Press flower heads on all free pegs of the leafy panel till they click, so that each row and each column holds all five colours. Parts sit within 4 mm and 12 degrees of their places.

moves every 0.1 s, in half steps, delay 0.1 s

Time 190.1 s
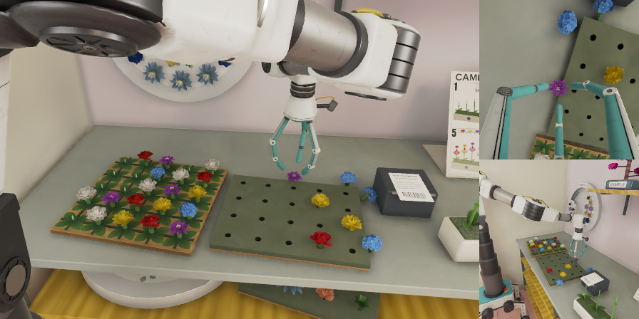C531 R540635466500600500460500409053t500467700i528516699m472516699e546536378

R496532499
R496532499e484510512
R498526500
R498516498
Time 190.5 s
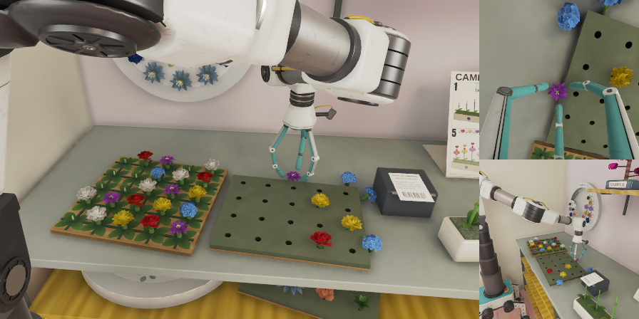C531 R540642466500600499460499409053t500467700i528516699m472516699e543539379

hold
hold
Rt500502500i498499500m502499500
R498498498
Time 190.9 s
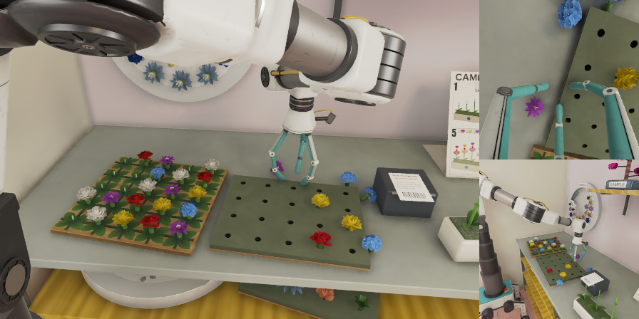C531 R540643466500600499460499409053t500467700i529516699m472516699e543539380

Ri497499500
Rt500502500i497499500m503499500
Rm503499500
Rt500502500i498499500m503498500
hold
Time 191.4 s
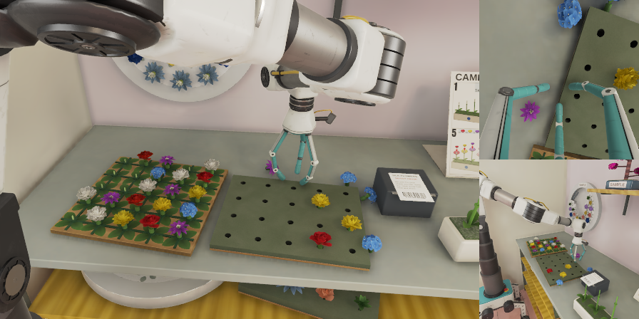C531 R540643466500600499460499409046t500471700i526515699m475515699e543539380

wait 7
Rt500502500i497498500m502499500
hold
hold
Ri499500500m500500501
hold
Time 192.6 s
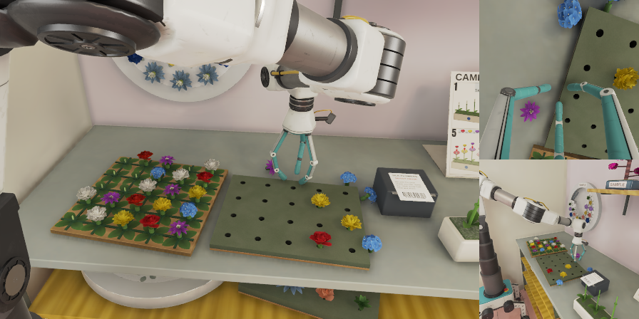C531 R540643466500600499460499409040t500474700i523513699m478513700e543539380

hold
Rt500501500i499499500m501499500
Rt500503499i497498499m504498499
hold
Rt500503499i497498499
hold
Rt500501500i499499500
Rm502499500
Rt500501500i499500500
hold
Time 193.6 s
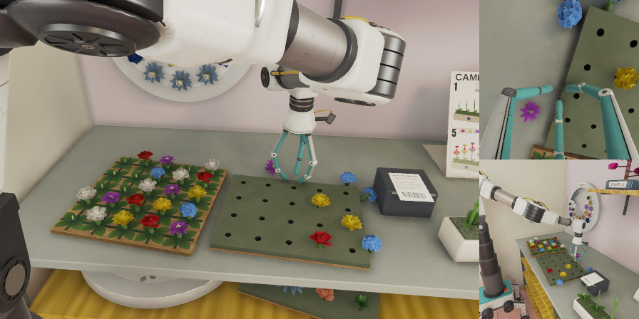C531 R540643466500600499460499409030t500478698i518511698m482510699e543539379

Rt500499501i502501501m497501501
Rm497502501
Rm496502501
R496490499t500494500i507504501m491505501
R496476499t500489500i512507501m485508501
R489458508500508500500i510506500m488507500
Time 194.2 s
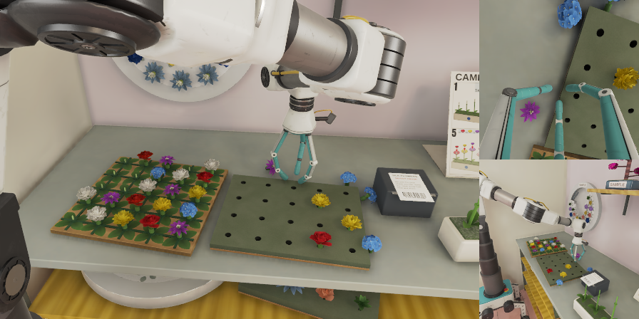C531 R540643466500600499460499409037t500475699i521512699m478512699e543539379

R479438519500524500500i504502500m496502500
R461434538500538500500m502499500
R442440560500544500500
R434454568500546500500
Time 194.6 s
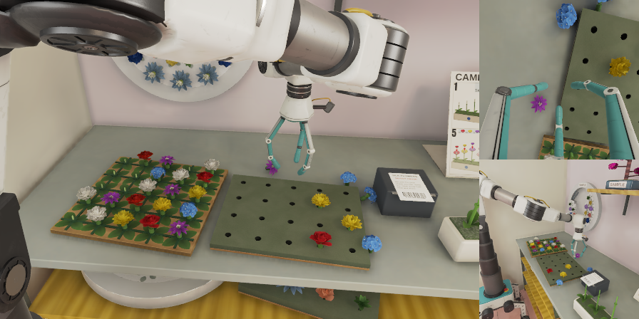C531 R536633471500600499446499416057t500466699i530517700m469517700e541536384

R439470563500546500500
R457484544500538498500
R476492521500522498500
hold
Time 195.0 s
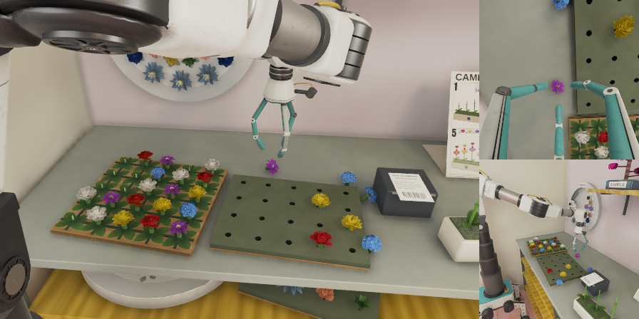C531 R526629482500600499426499433056t500466699i530517700m470517700e532536392

hold
hold
R498498498500542500500
R498498498500582500500
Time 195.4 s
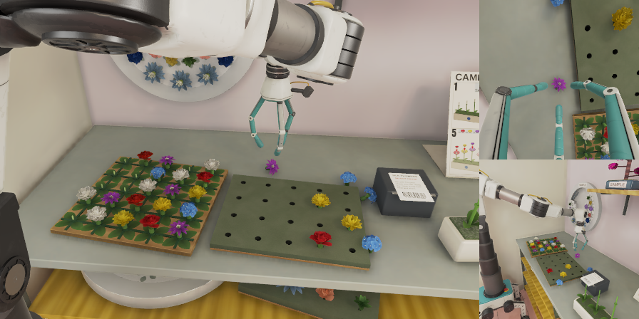C531 R526628482500600500425500434056t500466699i530517700m470517700e531536392

R496498497500612500500e494506499
R497496495500618500500
R499496496500620500500
R499496496500620500500
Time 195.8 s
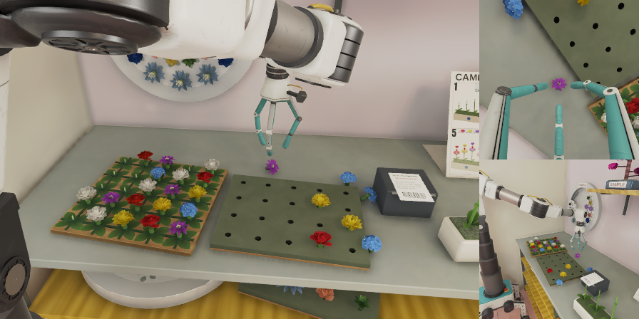C531 R526628482500600500400500495056t500466699i530517700m470517700e531537391

R496498497500620500500
R496496497500620498500
R496498497500620498500e492508501
R498496498500620498500
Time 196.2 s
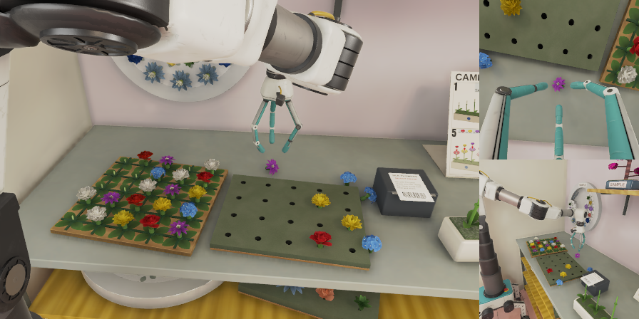C531 R526628482499600500418500557056t500466699i530517700m470517700e531539391

R498496498500620500500
R498496498500620500500
R498498498500620500500
R496498497502620500500e492512501
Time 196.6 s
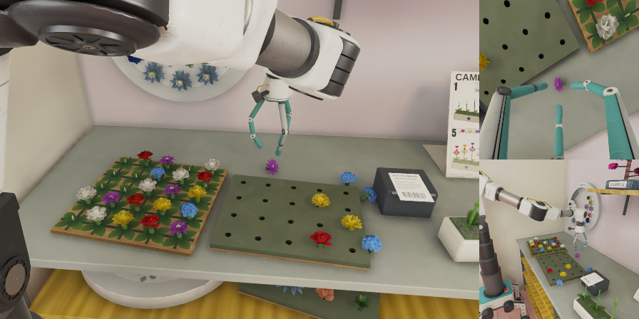C531 R526628482500600500487500599056t500466699i530517700m470517700e529542391

R496496497500620500500
R499496496500618500500
R498496498500618500500
R498498498500612498500
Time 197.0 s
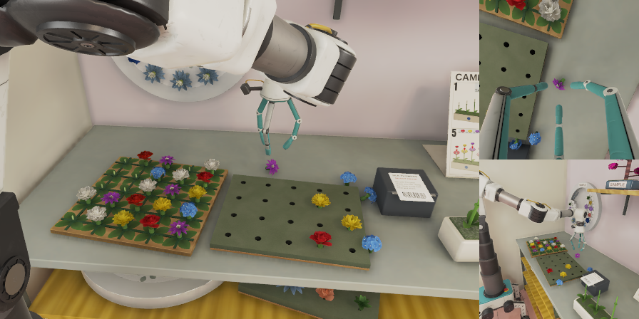C531 R526628482500600500549500587056t500466699i530517700m470517700e528543390

R498496498500580498500
hold
hold
hold
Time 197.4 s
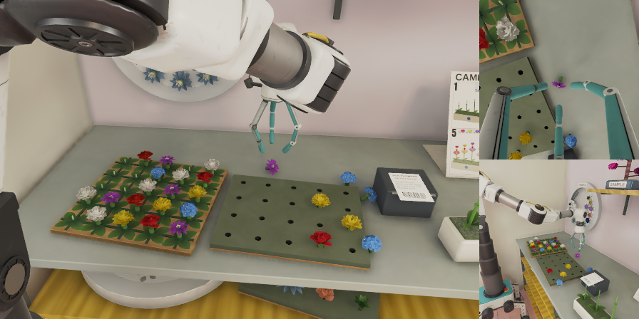C531 R526628482500600500586500550056t500466699i530517700m470517700e527546390

hold
R496490497500510500500e504492503
R496486497500520500500
R498498498500530500500
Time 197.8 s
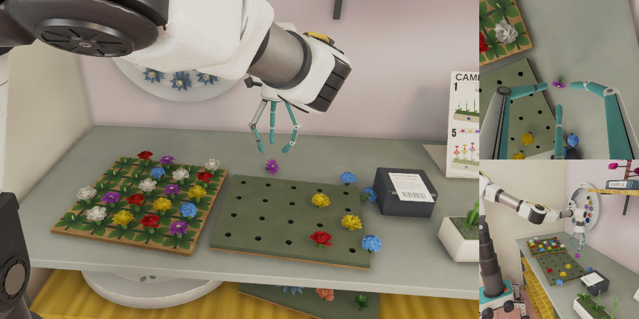C531 R526628482500600500588500547056t500466699i530517700m470517700e527546390

R499516496500536500500
R497524495500536500500
R496518497500530500500
R496506497502518500500
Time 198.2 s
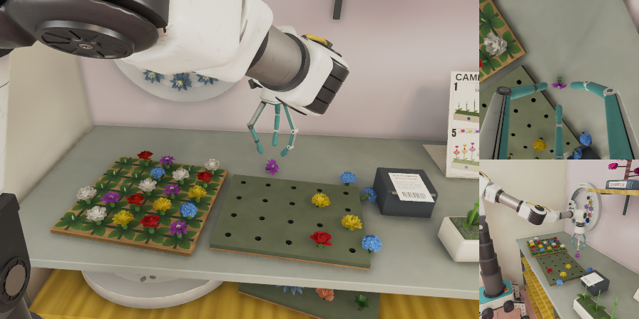C531 R526631482500600500597500526056t500466699i530517700m470517700e526547390

R498500498
hold
hold
hold
hold
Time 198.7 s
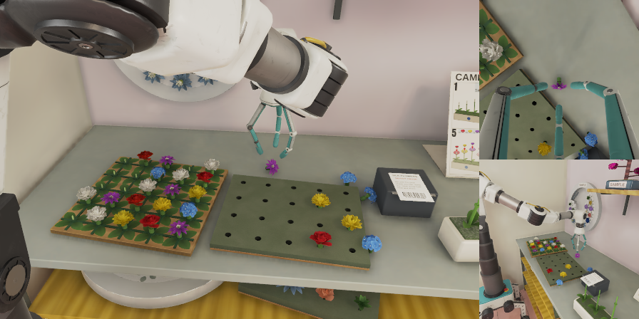C531 R526631482500600500597500522056t500466699i530517700m470517700e526548390

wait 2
R496512497498500498500
R496528497
R497546495498498498500
R499552496498498498500
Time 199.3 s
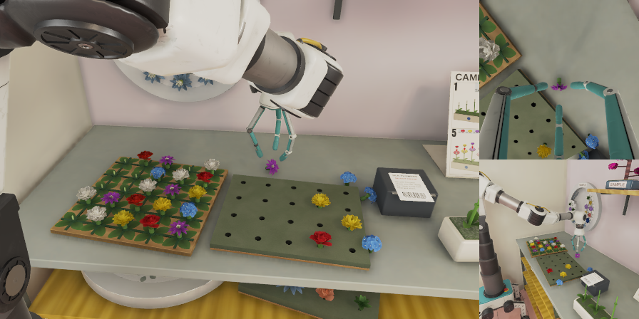C531 R526636482501600499597499522056t500466699i530517700m470517700e523549391

R499550496
R498540498498500498500
R496526497
R496516497498498498500
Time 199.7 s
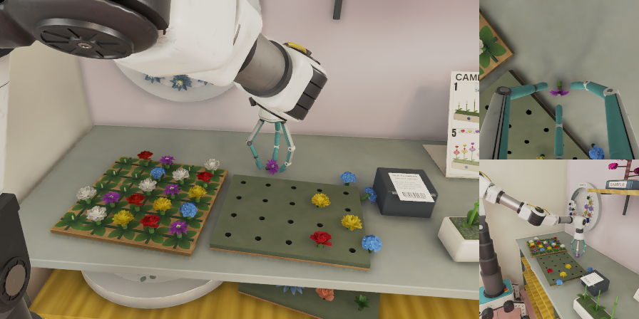C531 R526644482502600498597499523056t500466699i530517700m470517700e519550393

hold
hold
hold
Rt500503500i497499500m503499500
Ri496498499m504498499
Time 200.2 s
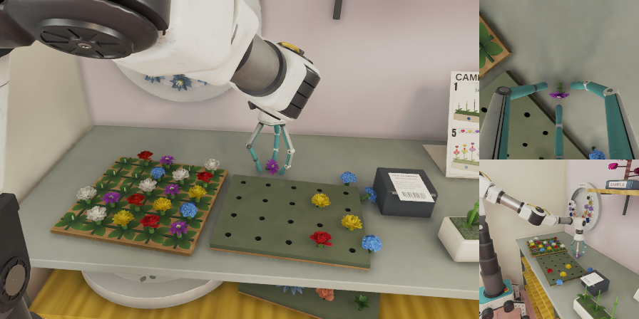C531 R526645482502600497597498524055t500466699i529517700m471517700e517551394

Ri496498499m504498499
Rt500502500
Rt500503500i499499500m501499500
Ri497498500m503498500
Rt500502500
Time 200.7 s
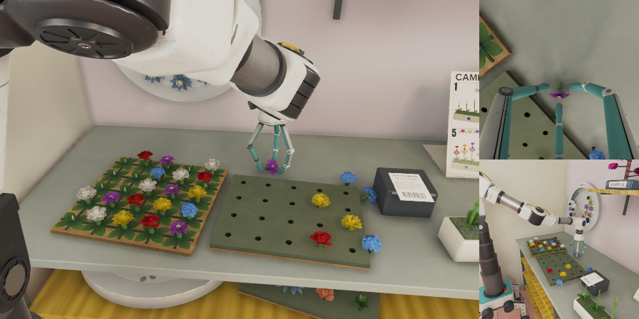C531 R526646482502600497597498524047t500470699i526515699m474515699e517551394

Ri500500501m501500500
Rt500503500i498499500m502499500
Rt500502500i499500500m500500501
Rt500503500i496498500m503498500
Rt500500501i500500501m500500501
Rt500501500i499499500m501499500
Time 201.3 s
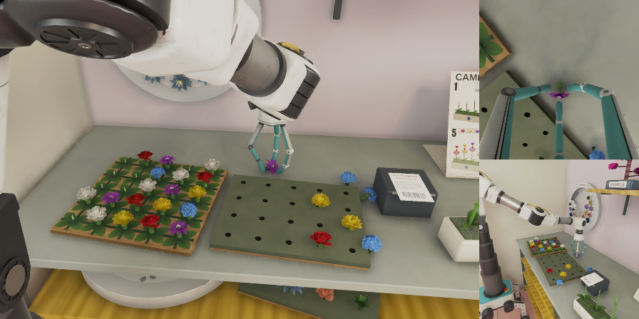C531 R526646482502600497597498524038t500475699i522513699m478513699e517551394

Rt500503499i497498499m504498499
Rt500503500i498498500m503498500
Rt500503499i497498499m503498499
Rt500501501i500500501m500500501
hold
Rt500501501i499500501m501499501
Rt500504499i496498499m504498499
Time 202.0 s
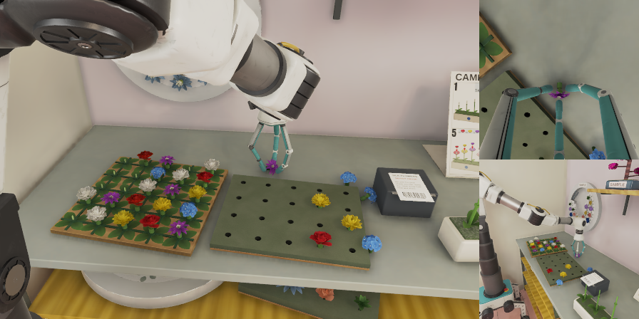C531 R526646482502600497597498524032t500478700i520511700m481511700e517551394

Ri495497499m505497499
Rt500504500i497498500m503498500
Rt500502499i498499499m503499499
Rt500501500i499500500m500500501
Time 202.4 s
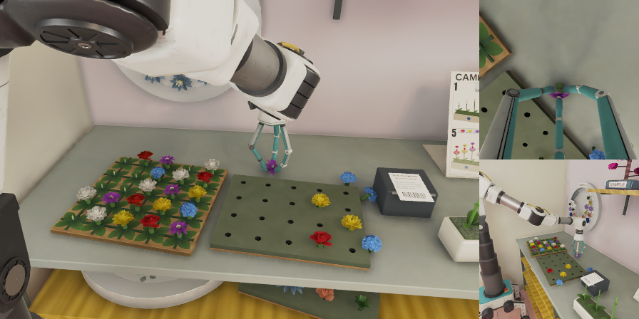C531 R526646482502600497597498524022t500483699i515509699m485508699e517551394

Rt500502499i497498499m503498499
Rt500502500
Rt500503501i498499501m503498500
Ri498499501
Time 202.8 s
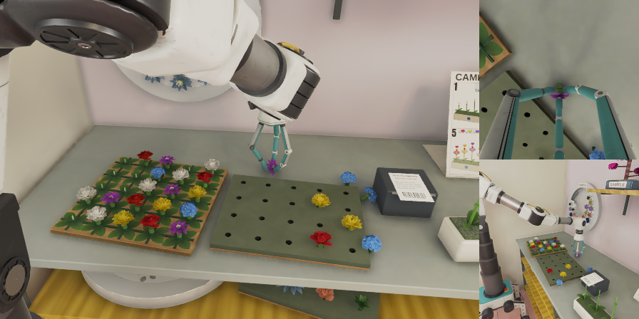C531 R526646482502600497597498524017t500485699i513507698m488507699e517551394

Rt500499500i500500501m501500500
Rt500500499i499499499m502499499
Rt500503499i496498499m504498499
hold
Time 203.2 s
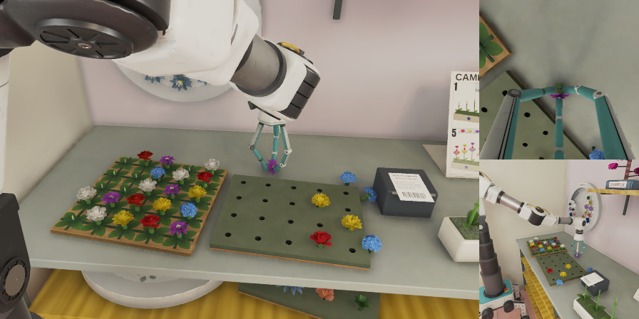C531 R526646482502600497597498524015t500485699i512506699m488507699e517551394

hold
hold
Rm504498499
hold
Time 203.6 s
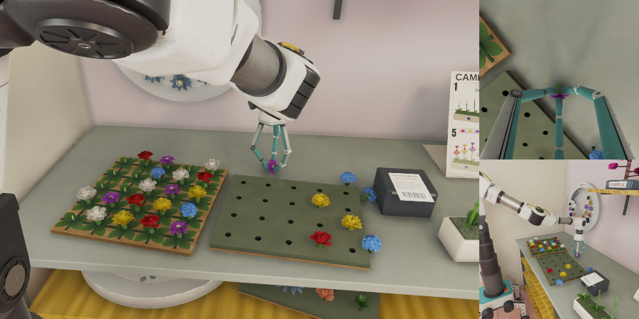C531 R526645482502600497597498524013t500487699i511506699m489506699e517551394

hold
hold
Rm503499499
R497496495
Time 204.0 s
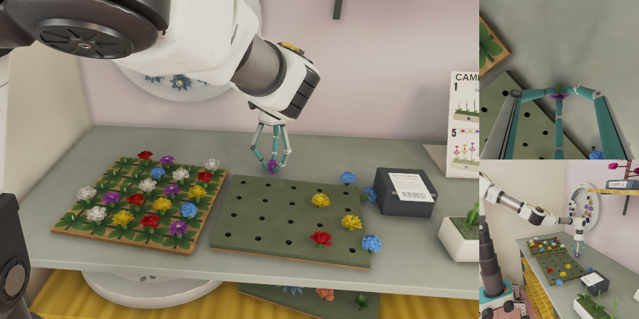C531 R526645482502600497597498524012t500487699i511506699m489506699e517551394

hold
hold
Rm503498499
hold
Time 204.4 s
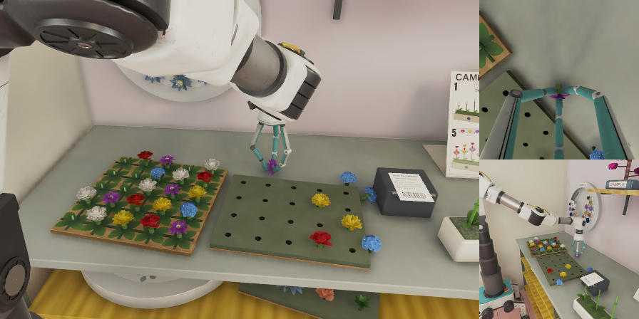C531 R526645482502600497597498524012t500487699i511506699m489506699e517551394

hold
Ri498500499
R499496496
hold
R499494496
hold
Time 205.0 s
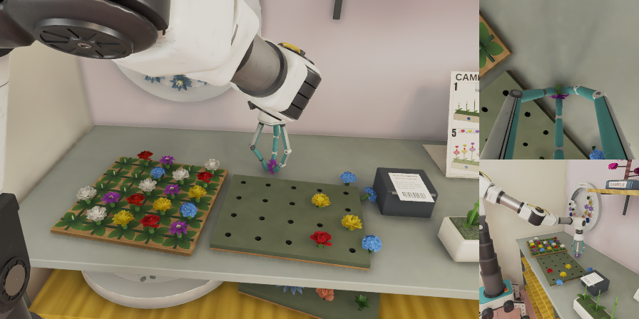C531 R526645482502600497597498524012t500487699i511506699m489506699e517551393

hold
Ri499499500
hold
hold
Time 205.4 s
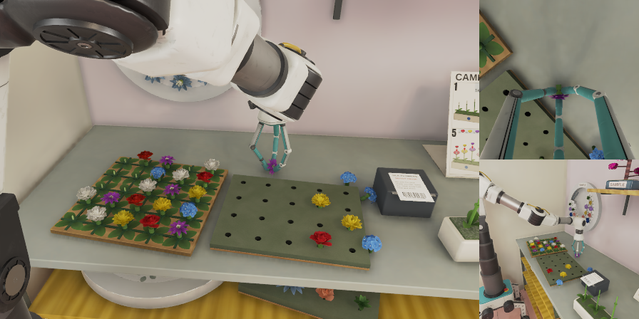C531 R526645482502600497597498524012t500487699i511506699m489506699e517551393

R498482498t500502499
R498464498502500500500
R498438498
R497422495502500502500t500501500e538478488
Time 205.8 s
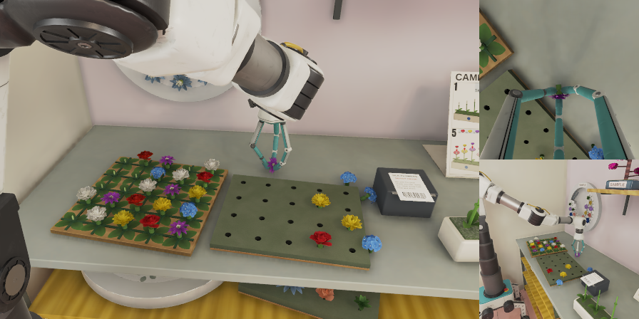C531 R526642482502600498597498524012t500488699i511505699m489506699e521550392

R499414496502500502500i498500499e538472490
R499418496502500502500
R498436498502500502500
R498456498
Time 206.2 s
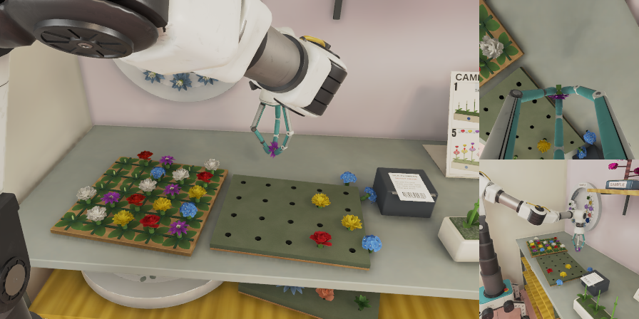C531 R526629481501600499597499524012t500487699i511506699m489506699e527547390

R496476497
hold
Ri499499500
hold
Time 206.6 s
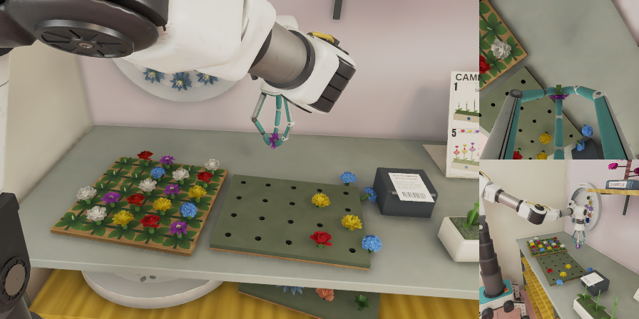C531 R526624482501600500597500524012t500487699i511506699m489506699e528545389

Rm503498499
R496496497502494500500
R496496497502462500500
R498498498500426500500
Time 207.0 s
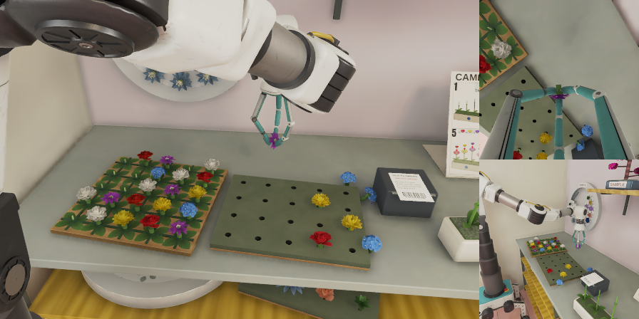C531 R526624482500600500597500525012t500487699i511505699m489506699e529545389

R498498498500400500500i498500500
R498496500500392500500
R498496498500390500500e507480505
R498496498500390500500
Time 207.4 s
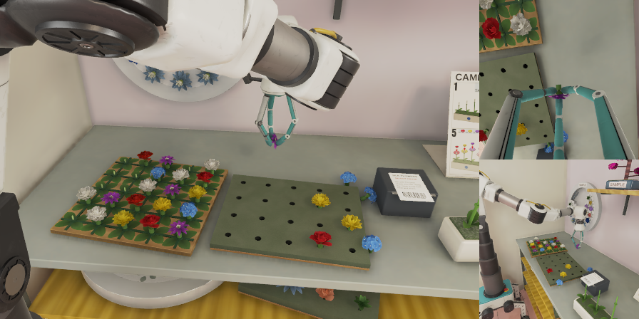C531 R526624482500600500571500570012t500487699i511506699m489506699e530544389

R498496498500390500500
R496498497500390500500
R496496497500390500500
R498496498500390500500
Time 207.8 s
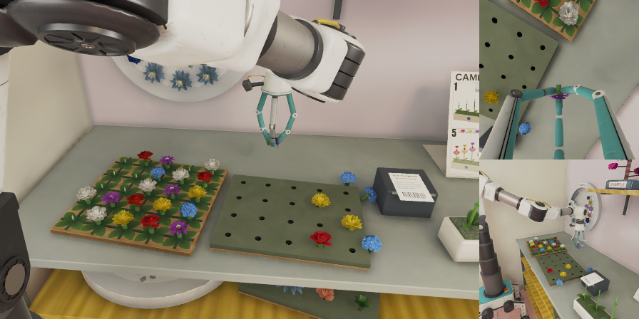C531 R526624482500600500511500599012t500487699i511506699m489506699e531541389

R498496498500390500500
R498498498500390500500e503484507
R496498497500388500500
R498496498500388500500
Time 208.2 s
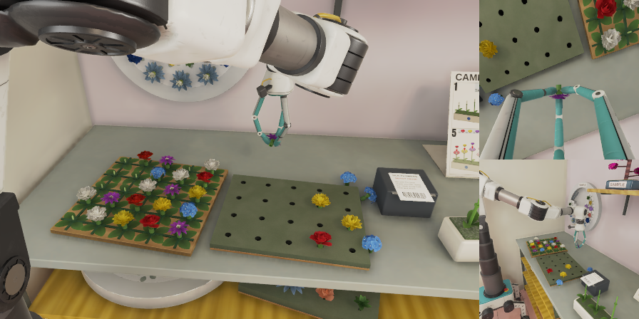C531 R526624482500600500446500584012t500487699i511506699m489506699e532539390

R498496498500390500500
R498496498500390500500
R498496498500390500500
R498496498500396500500e499486506
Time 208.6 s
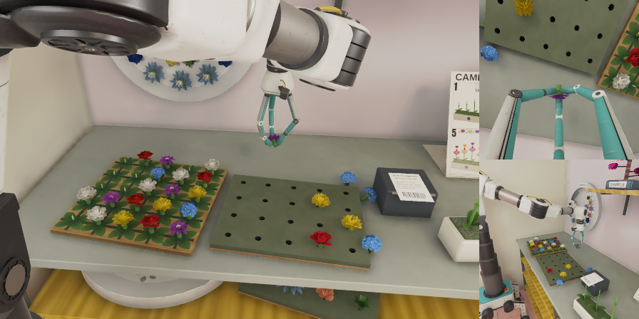C531 R526624482500600500405500531012t500487699i511506699m489506699e533537390

R499496496500428500500
R498496498500464500500
Ri498499499
hold
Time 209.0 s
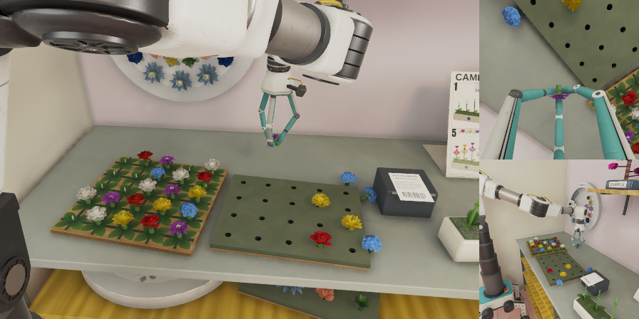C531 R526624482499600500402499483012t500487699i511506699m489506699e534535391

R496496497
R495496495500498500500i499499500
R487496490500492500500
R479496482500484500500
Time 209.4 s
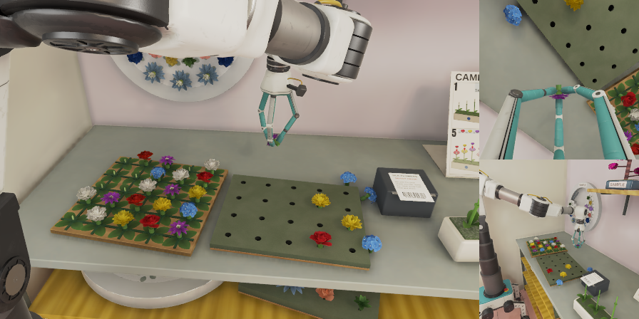C531 R526624482499600500402499482012t500487699i511505699m489506699e534535391

R462496472500474500500
R446498459500468500500
R431498448500464500500
R420500443500462500500
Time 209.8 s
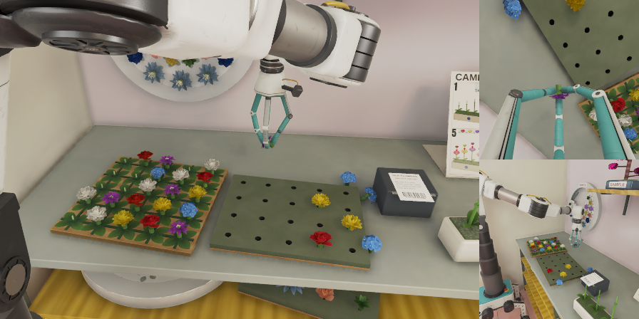C531 R519624476500600500406499466012t500487699i511505699m490506699e538536386

R416506440500462500500
R418516440500462500500
R433526451500462500500
R451532464500464502500
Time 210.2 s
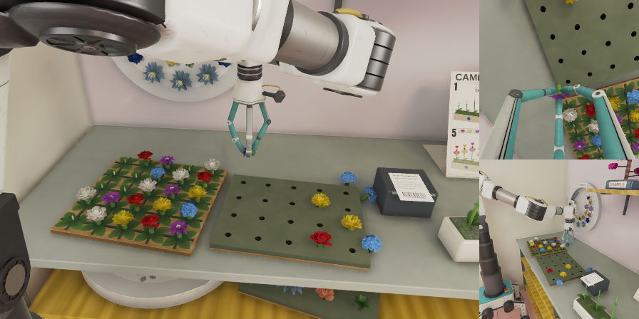C531 R506625467500600500415500447012t500487699i511505699m490506699e540538383

R471532479500468502500
R485524490500474502500
R494512497500484500500
hold
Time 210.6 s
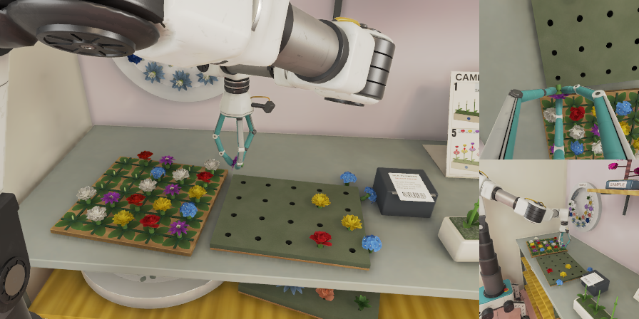C531 R500631463499600500428499431012t500487699i511505699m490506699e540540382

hold
R498498498
Ri498500499
hold
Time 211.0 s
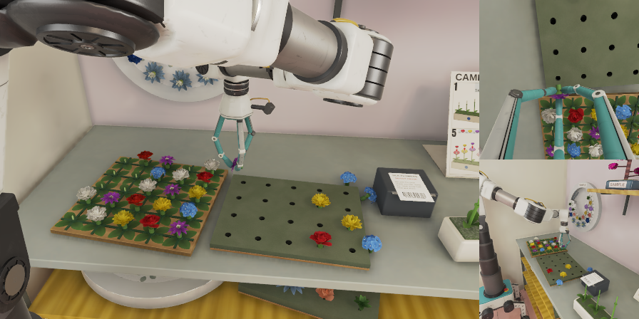C531 R500632463499600500430499429012t500487699i511505699m490506699e540540382

hold
hold
hold
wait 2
R504500499504500515500
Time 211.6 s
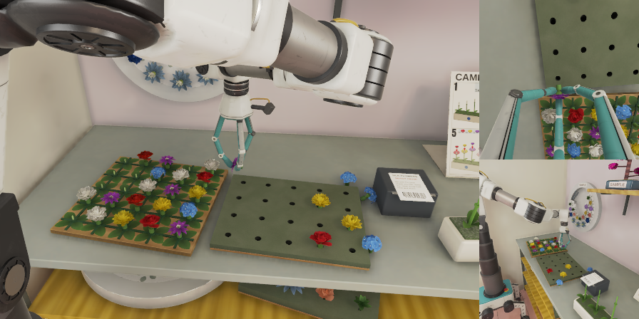C531 R500632463499600500430499429012t500487699i511506699m489506699e540540382

R509502497507500530500e534496465
R517506495511502542500e544496450
R519508493511502544500
R521512495511502544500
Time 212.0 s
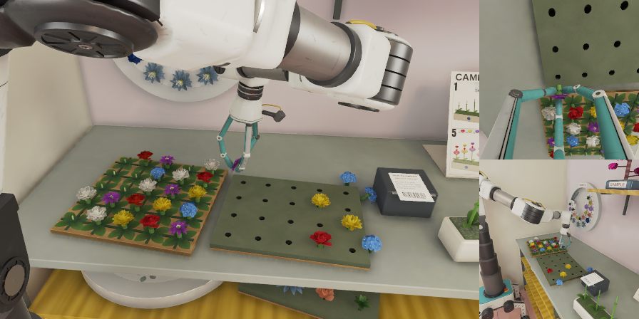C531 R501633463482598504430490429012t500487699i511506699m489506699e544540377

R519518495511500544500
R519520495513500545500
R519520495513502545500
R517522495513502545500
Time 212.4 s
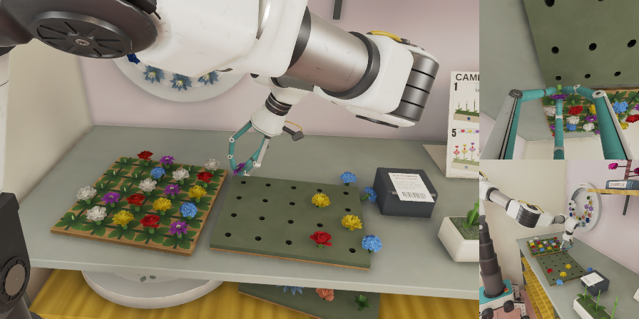C531 R503636463456589511435476428012t500487699i511506699m489506699e549542369

R513522496511502544500m503498499
R509520495511500544500
R505514497511500544500
R505512497511500544500i499500500
